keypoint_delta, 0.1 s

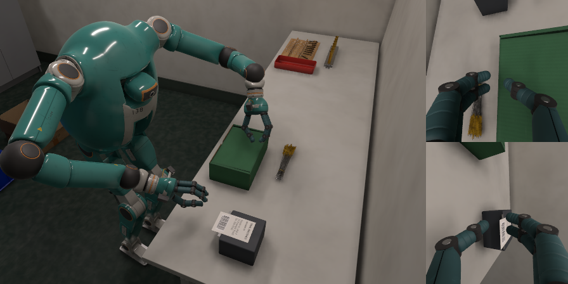R -42 796 690, 93 37 -7, 35 -92 -14, 27, tips 0 -22 145, 12 22 147, -12 22 147. L 159 746 938, 5 83 -56, -88 31 37, 20, tips 0 19 145, 12 -18 146, -12 -19 146. Base. Camera 894, 0 63 78, 100 0 0

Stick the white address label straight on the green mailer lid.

R496516449514473507503479511t500499500i500499500m500499500 L500502500504498499496501502t500501500i500499500m500500501 B500500500
